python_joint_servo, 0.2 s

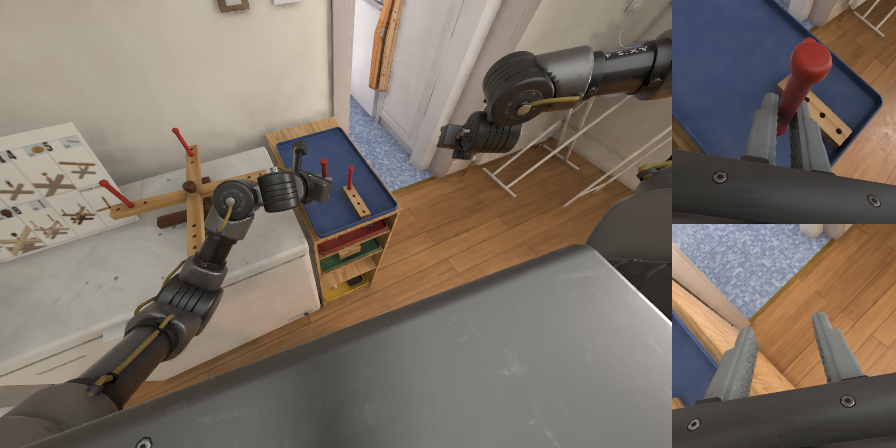R joints 122 62 -132 130 -74 -46 5, 511 -487 1080, 64 -37 -67, -50 -86 0, 46. L joints 39 -4 -41 98 -53 -62 -118, 555 -139 1013, 55 -60 -58, -74 -68 0, 12. Torso joints 801. Base. Head -19 57. Camera 116 -23 1484, 52 -18 -84, -32 -95 0
right.servo_j([2.125, 1.080, -2.309, 2.277, -1.300, -0.794, 0.094])
right.gripper.move(0.046)
left.servo_j([0.679, -0.061, -0.722, 1.718, -0.922, -1.083, -2.059])
left.gripper.move(0.012)
torso.move(0.801)
base.move(0.000, 0.000, 0.000)
head.move(-0.327, 0.994)

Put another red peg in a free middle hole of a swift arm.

right.servo_j([2.127, 1.077, -2.309, 2.278, -1.303, -0.792, 0.099])
left.servo_j([0.672, -0.026, -0.585, 1.801, -1.167, -1.111, -1.894])
left.gripper.move(0.000)
